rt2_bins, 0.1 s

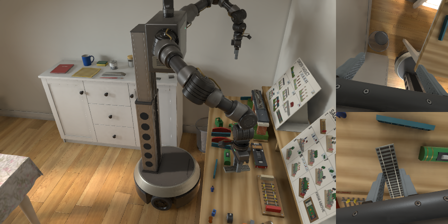R 470 -555 864, 0 0 -100, -28 96 0, 32. L 482 439 1060, 0 0 -100, 0 -100 0, 110. Base. Camera 327 -1422 1716, -17 82 -54, 98 19 -3

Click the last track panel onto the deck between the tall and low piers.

0 134 142 136 128 128 144 255 128 128 128 128 128 128 0 128 128 128
